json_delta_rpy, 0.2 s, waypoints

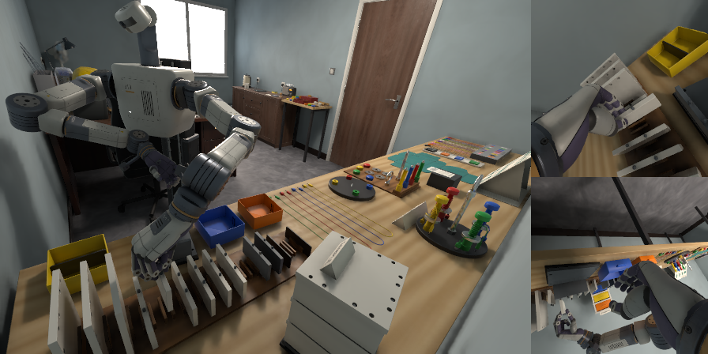R 341 239 909, 73 68 1, -48 52 -71, 27, tips 15 26 125, 21 67 125, 4 68 125, -12 69 122, -28 71 109. L 663 461 910, 0 0 -100, -77 63 0, 6, tips 15 -37 125, 21 -58 126, 4 -58 126, -10 -40 66, -21 -39 59. Base. Camera 956 738 1314, -87 -21 -44, -27 96 8

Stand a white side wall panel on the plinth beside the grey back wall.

{"right": {"position": {"x": -0.1, "y": -0.1, "z": 0.3}, "thumb": {"thumb_x": 0.2, "thumb_y": 0.0, "thumb_z": 0.0}, "index": {"index_x": 0.0, "index_y": 0.2, "index_z": 0.0}, "middle": {"middle_x": 0.0, "middle_y": 0.1, "middle_z": -0.8}, "ring": {"ring_x": 0.0, "ring_y": 0.3, "ring_z": 0.1}, "little": {"little_x": 0.1, "little_y": -0.2, "little_z": 0.0}}, "left": {"position": {"x": -22.4, "y": -34.1, "z": 32.9}, "rotation": {"roll": 0.0, "pitch": 0.1, "yaw": -1.8}, "grip": 0.00, "thumb": {"thumb_x": 0.6, "thumb_y": -8.2, "thumb_z": -2.2}, "index": {"index_x": -0.8, "index_y": 4.8, "index_z": -1.6}, "middle": {"middle_x": 0.4, "middle_y": 3.2, "middle_z": -1.4}, "ring": {"ring_x": 0.0, "ring_y": 0.2, "ring_z": -0.1}, "little": {"little_x": 0.3, "little_y": 0.0, "little_z": 0.1}}, "base": {"forward": -0.1, "left": 0.0, "turn_left": 0.0}}
